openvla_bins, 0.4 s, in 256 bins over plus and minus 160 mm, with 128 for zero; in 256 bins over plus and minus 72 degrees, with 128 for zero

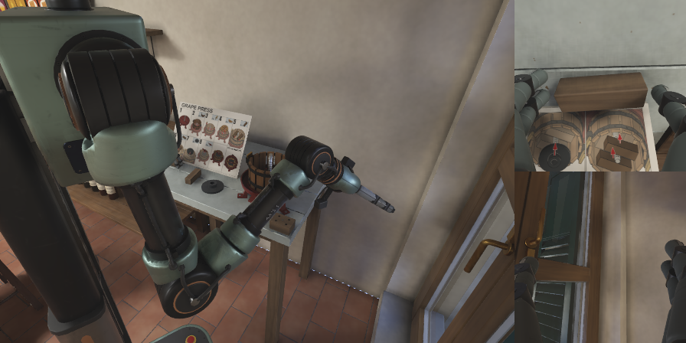R 259 53 686, 68 34 65, -52 -40 76, 126, tips 0 -75 146, 12 74 147, -12 74 147. L -435 -54 1387, 10 70 71, -84 -33 44, 108, tips 0 63 145, 12 -61 147, -12 -62 147. Base. Camera 730, 2 -85 -53

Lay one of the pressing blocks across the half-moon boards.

128 128 128 128 128 128 255 128 128 128 128 128 128 128 128 128 128 128 128 128 128 128 190 128 122 128 128 128 128 128 139 128 128 128 128
